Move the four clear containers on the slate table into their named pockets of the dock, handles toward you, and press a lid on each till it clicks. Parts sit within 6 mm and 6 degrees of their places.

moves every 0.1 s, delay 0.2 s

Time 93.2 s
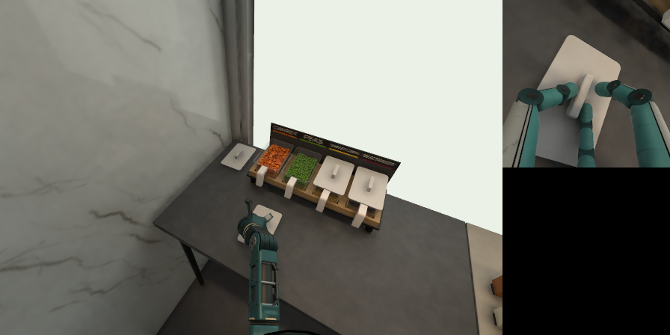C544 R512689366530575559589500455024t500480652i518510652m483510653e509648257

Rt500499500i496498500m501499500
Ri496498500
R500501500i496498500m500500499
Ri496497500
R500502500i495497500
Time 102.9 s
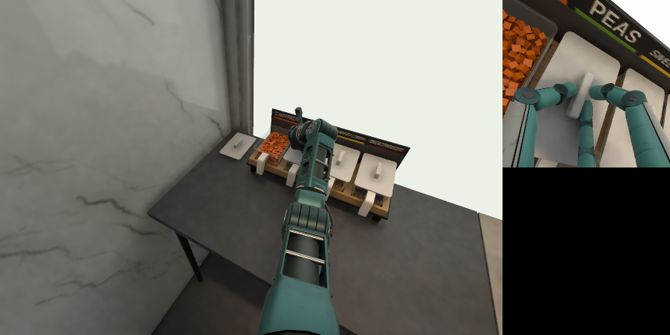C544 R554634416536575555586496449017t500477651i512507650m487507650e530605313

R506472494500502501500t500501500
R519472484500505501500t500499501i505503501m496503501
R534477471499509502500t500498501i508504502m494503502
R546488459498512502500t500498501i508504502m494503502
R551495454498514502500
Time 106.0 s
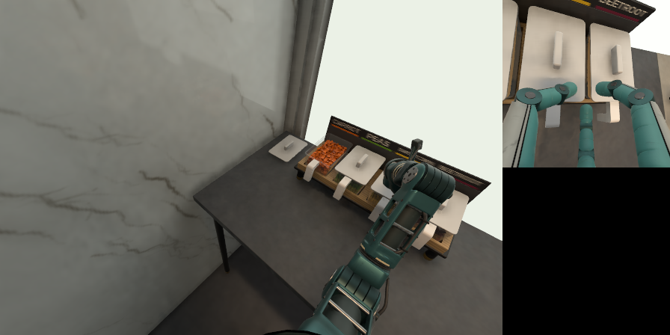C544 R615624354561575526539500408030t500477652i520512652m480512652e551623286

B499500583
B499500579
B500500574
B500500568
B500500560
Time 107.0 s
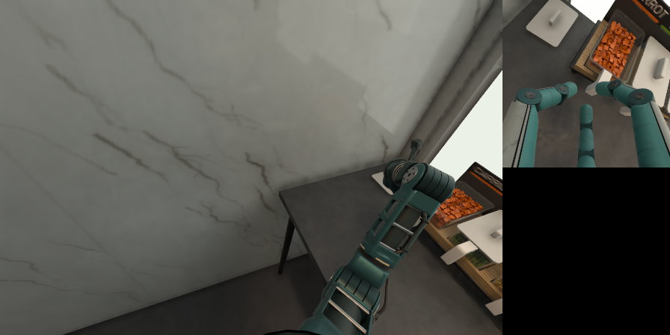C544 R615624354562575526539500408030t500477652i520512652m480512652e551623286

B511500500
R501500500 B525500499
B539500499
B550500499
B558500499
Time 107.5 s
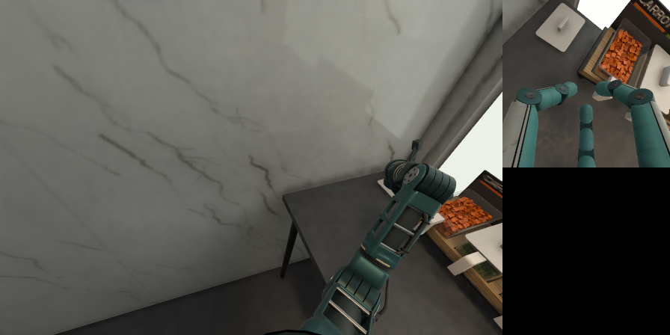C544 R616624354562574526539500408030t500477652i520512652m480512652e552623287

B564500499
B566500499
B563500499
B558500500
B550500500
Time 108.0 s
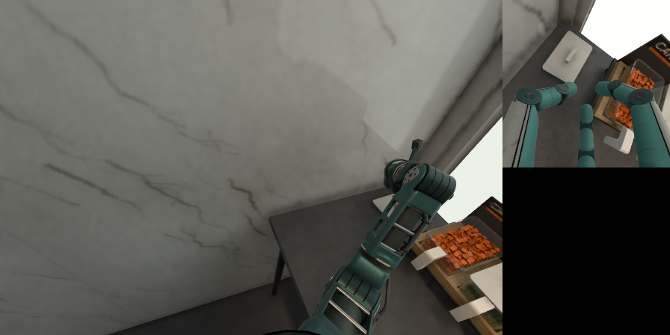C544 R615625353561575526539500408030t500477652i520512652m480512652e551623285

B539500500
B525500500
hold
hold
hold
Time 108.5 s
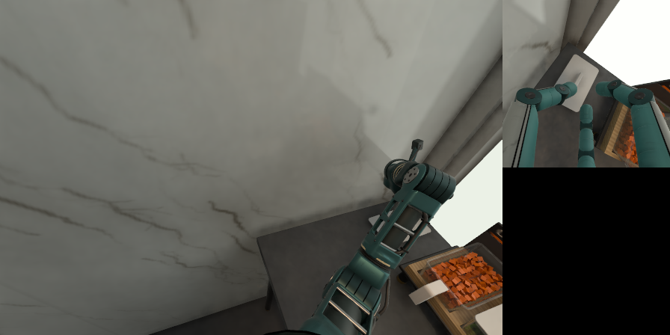C545 R615625353561575525539499408030t500477652i520512652m480512652e550623284

R502505499500501500500 B501500500
R508517503
R516531505500502501500
R520539503500503501500
R522546501500504500500
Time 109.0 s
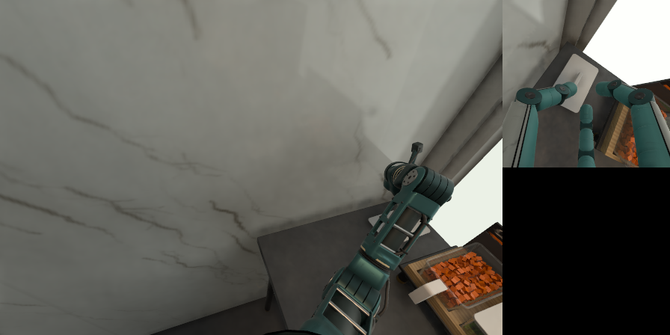C544 R617629354562575525538499407030t500477652i520512652m480512652e551624285

R522549500501504499500
R519547501501503499500
R515541502501502499500
R510530502
R506520501
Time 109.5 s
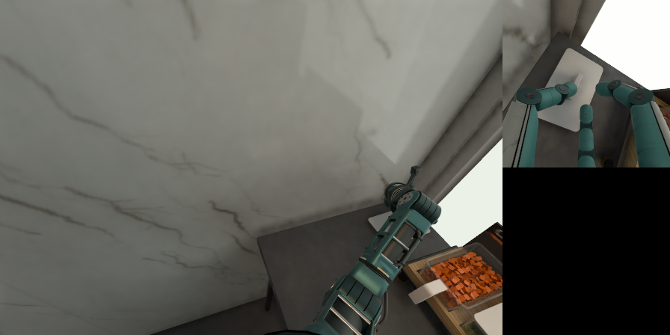C544 R628652355563575521532500405030t500477652i520512652m480512652e551626282

R502509500
hold
R500500500
hold
hold
R501505501
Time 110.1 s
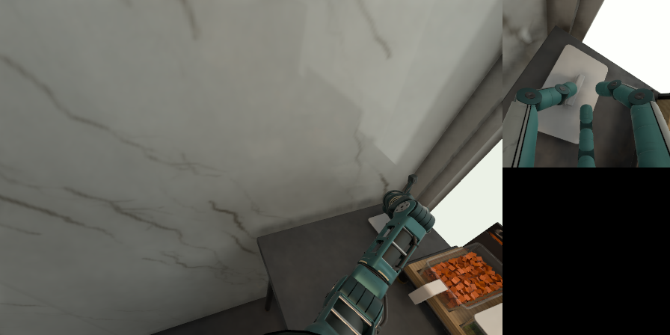C544 R630659355563574521531500405030t500477652i520512652m480512652e552626282

R502510501
R504515502500501499500
R505518503
R505519503
R504518502
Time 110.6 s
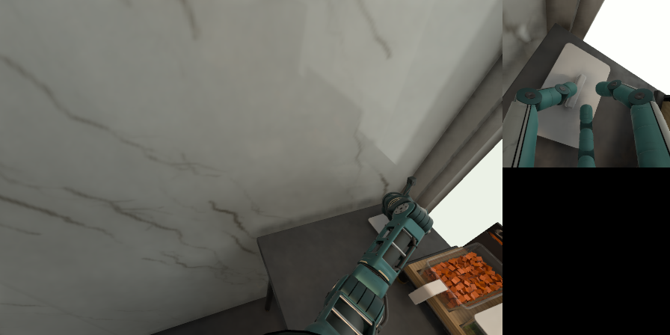C544 R631664356564574521531500405030t500477652i520512652m480512652e552625282

R503515501
R502512500
R501507500
hold
hold
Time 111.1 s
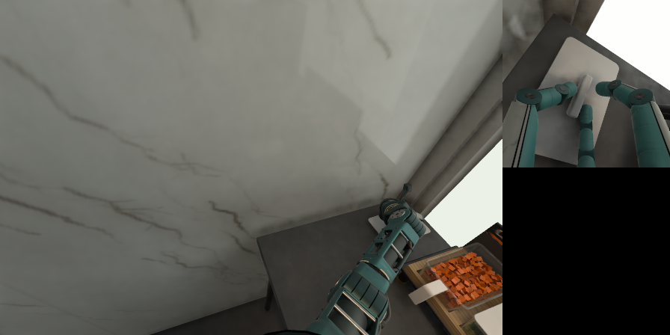C544 R633672357564574520530500405030t500477652i520512652m480512652e554623283

Rt500502500i498499500m502499500
Rt500504500i496498500m504498500
Rt500504500
Rt500504500i496497500m504498500
R500500500t500505500i496497500m504498500
Rt500499500i496497500m504498500
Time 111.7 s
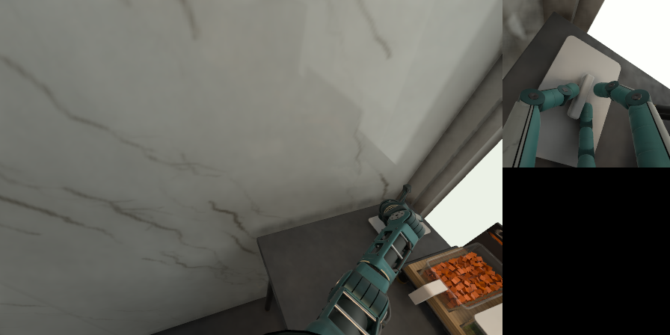C544 R633672357564574521531500405022t500481652i517510653m483510652e553623283

Ri495497500m505497500
R500501500i495497500m506497500
R500502500i495497500m501499499
R500502500t500501500i499499500m502499499
R500503500t500513494i485491490m516491490
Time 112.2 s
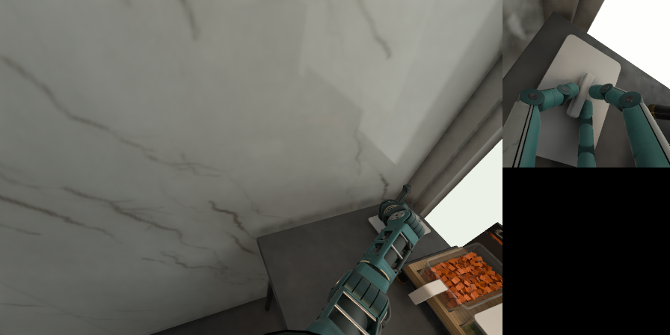C544 R633672357564574521531500405016t500479653i511506653m487508654e553623283

Rt500525487i472484477m529483478
R500503501t500533479i464479465m536479467
Ri467481469m531482473
Ri469481470m529483474
Ri470482471m528483475
Ri470481471m528483475
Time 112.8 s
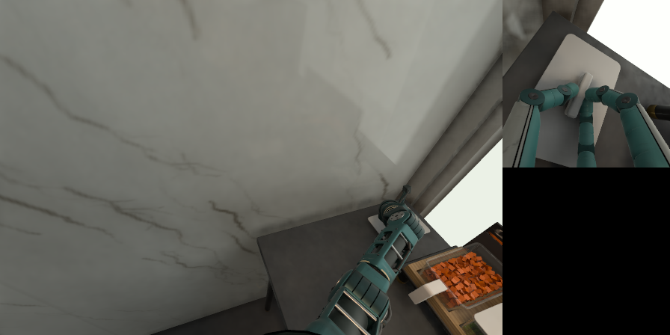C544 R633673357564574521531500405007t500480652i506504650m494504650e554623284

Ri470481471m527483475
Ri470481471m527483475
Ri471480471m527482476
Ri471480471m527482476
R499501501i471480471m526482476
R499494500i471479471m526482476
R498484500i471479471m526482476
R496467496500498500500i472479471m526482476
R491454490499497500500t500533478i472479471m526481476
R486444481499496500500i472478471m525481476
R482440476500497501500i472478471m525481477
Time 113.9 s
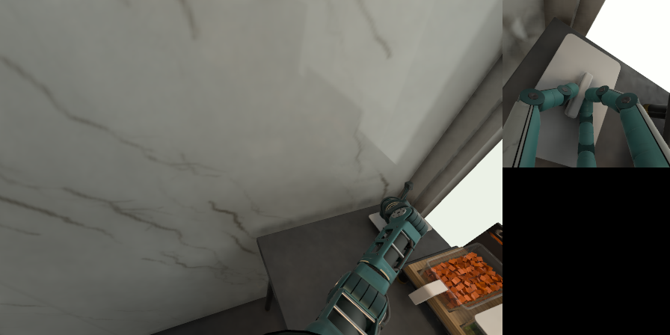C544 R632666356564574521532500405007t500480652i506504650m494504650e552624282

R480441470500497501500i472478471m525481477
R482444465499498501500i473478472m524481478
R486449458499500501500t500534479i473478472m524481478
R493455451499502501500i473478471m524481478
R504468446499503501500t500534478i473478471m523481478
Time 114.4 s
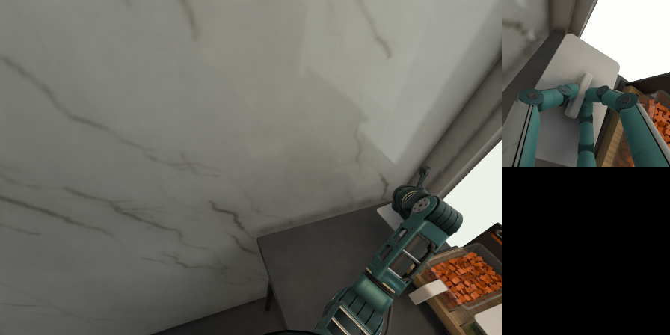C544 R623638344562575525537500407006t500480652i506503650m494504650e551629277

R515480444500504500500i473477472m523481479
R521492447500504499500i473477472m523481479
R523500452499504499500i473477472m522481480
R522507460499504500500i474477472m522481480
R519511467499503500500i474477472m522481480
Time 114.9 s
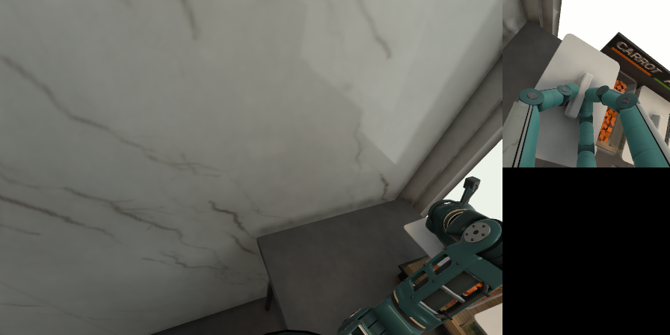C544 R627623315563574521532500405006t500480652i506503650m494504650e558630265

R514513476500502500500i474477472m522481481
R509511485500502500500i474477472m521481481
R504507493i474476472m521481481
Ri474476472m521481481
Rt500534477i474476472m520481481
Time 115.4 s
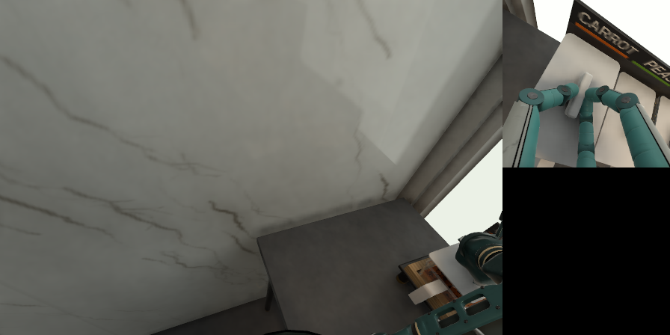C544 R635628302564575518528499404006t500480652i506504650m494504650e558631259

Ri475476472m520481481
R500500500i475476472m520481482
R502502500499500500500i475476472m519481482
R504504500i475476472m519481482
R503506501i475475472m519481482
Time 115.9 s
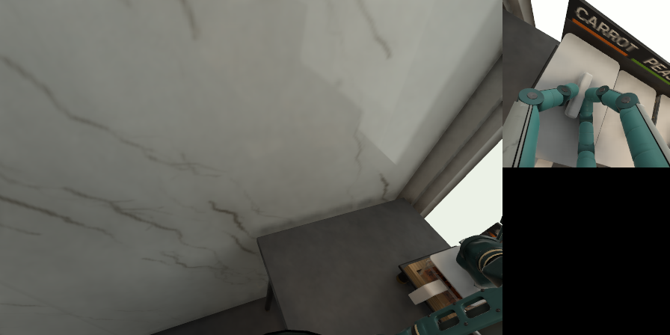C544 R635629301564575518528499404006t500480652i506504650m494504650e558631258

R502507500i475475472m518481483
R500507500t501535477i475475472m518481483
R500507500i476475473m518481484
R499507500i476475473m518481484
R500507500i476475473m517481484
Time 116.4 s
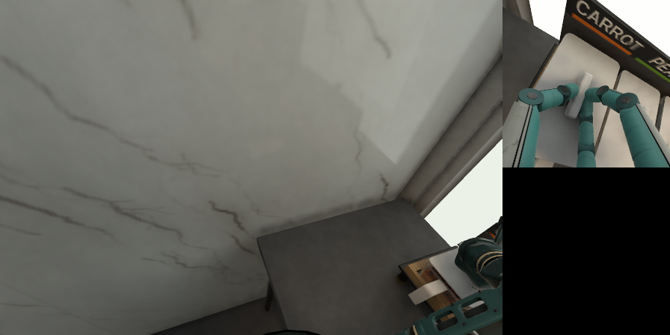C544 R637633302564575517528498404006t500480652i506504650m494504650e557632258

R500506500i476475473m517481484
R500507500i476475473m517481485
R500507500i476474473m516481485
Rt501535476i476474473m516481485
R501504500499500501500t501535476i476474473m516481485
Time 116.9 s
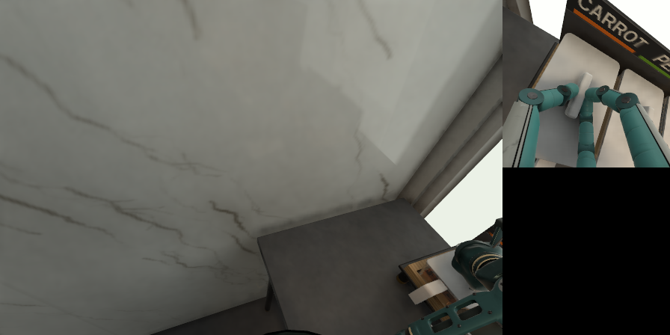C544 R637634302565574518528498404007t500480652i506504650m494504650e557633258

R501501500t501535476i477474473m515481485
Rt501535476i477474473m515481486
R500500500t501535476i477474473m515481486
Rt501535476i477474473m514481486
Rt501535476i477474473m514481486
R500501500t500528484i479481480m513489491
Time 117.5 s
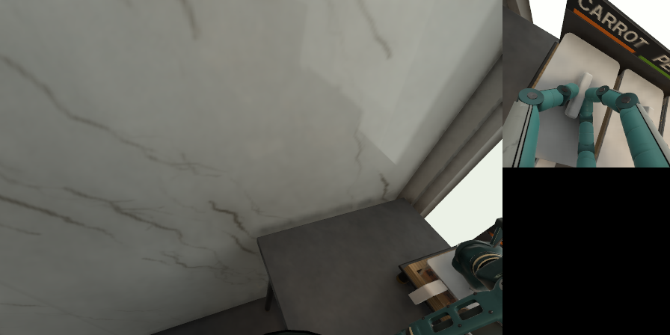C544 R637634301564575517528498404007t500480651i506504650m494504650e556633258

Rt500510496i493492495m504495497
Rt500499500i501500500m499500500
Rt500499500i501501500
Rt500499500i501501500m499501500
Rt500499500i502501500m498501500
Rt500497499i503502500m496502500
Ri504502500m496502500
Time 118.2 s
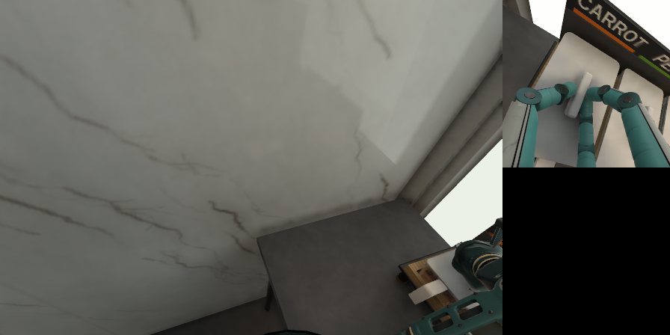C544 R637634301564575517528498404012t500476652i508505651m492505650e556633258

Rm496502500
Rt500501500i501501500m499501500
R500498500i506503501m494503501
R501492500t500503501i507504501m494504502
R501485500t500503501i507504501m494504502
R500479500t500502501
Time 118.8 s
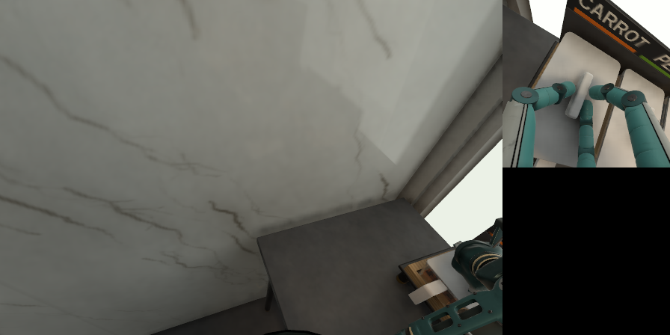C544 R637634301564575517528498404021t500475651i514508651m486508651e557632258

R497475499t500498501i505503501m495503501
R489468495501500498500t500491500i509505501m491505500
R481461491503500495500t500486500i513507501m487507500
R474462488504500493500t500483500i515509500m485509500
R472466487504500492500t500483500i516509500m484509500
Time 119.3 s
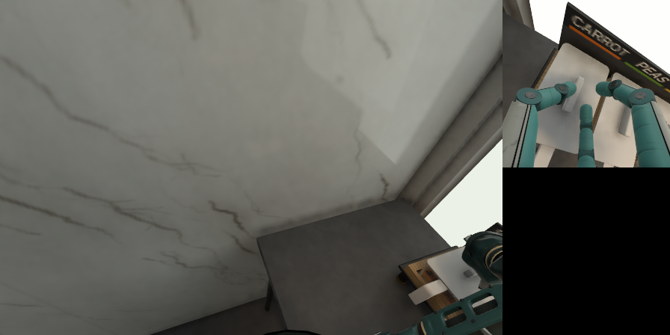C544 R634621300566573518528498404039t500472653i524514653m477514652e561629259

R477475489503500493500t500482500i516509500m483510500
R485484492501500496500t500482500i516509500m483510500
R493492496500500498500t500486500i513508500m486508500
hold
hold
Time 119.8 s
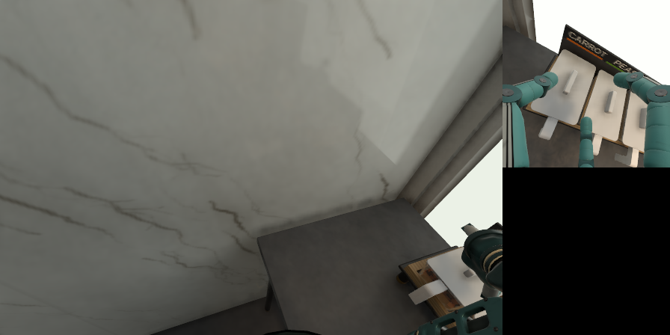C544 R623607295573564522528500404094t500444653i547527653m452528653e560630258

hold
hold
hold
hold
hold
